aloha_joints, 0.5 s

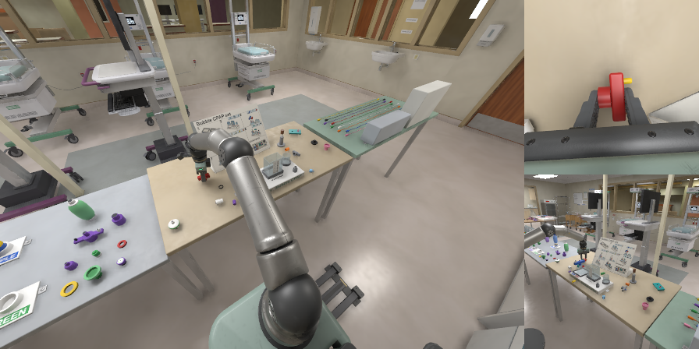R joints 9 61 21 58 -15 61 -65, 731 24 48, 4 8 -100, 96 -29 1, 33. Torso joints 491. Base. Camera 2 107 706, 61 -38 -69, -52 -85 0
[0.159, 1.061, 0.363, 1.017, -0.270, 1.067, -1.136, 0.30, 0.491, 0.000, 0.000, 0.000]

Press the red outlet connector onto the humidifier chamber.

[0.161, 1.050, 0.427, 1.060, -0.406, 1.162, -1.591, 0.01, 0.491, 0.000, 0.000, 0.000]
